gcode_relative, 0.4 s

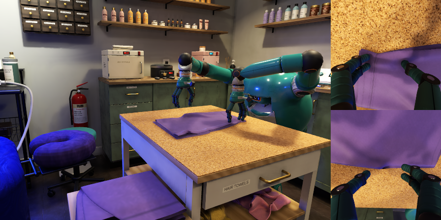R 678 -99 866, 1 0 -100, 100 0 1, 69, tips 0 -44 145, 12 42 146, -12 42 146. L 482 94 802, 0 0 -100, 100 0 0, 69, tips 0 43 146, 12 -43 147, -12 -43 147. Base. Camera 1409 848 1102, -53 -82 -22, -84 54 1

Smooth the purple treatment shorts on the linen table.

T1 G91 G1 X0.0 Y0.0 Z0.0 A0.0 B0.0 C0.0 S69.4
T2 G91 G1 X-0.4 Y-0.8 Z2.9 A0.0 B0.0 C0.0 S68.5
T2 M100 (index) 0.0 1.1 -0.6
